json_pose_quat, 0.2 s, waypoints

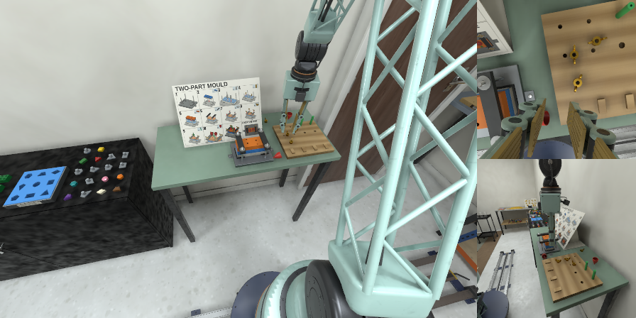R 676 -165 148, -1 2 -100, -31 -95 -1, 34. Camera 56 195 726, 63 -13 -76, -20 -98 0
{"arm": {"position": [0.676, -0.165, 0.148], "rotation": [0.007, -0.988, 0.157, 0.006], "gripper": 0.034}}

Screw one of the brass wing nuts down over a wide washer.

{"arm": {"position": [0.691, -0.201, 0.121], "rotation": [-0.001, -0.977, 0.213, 0.002]}}
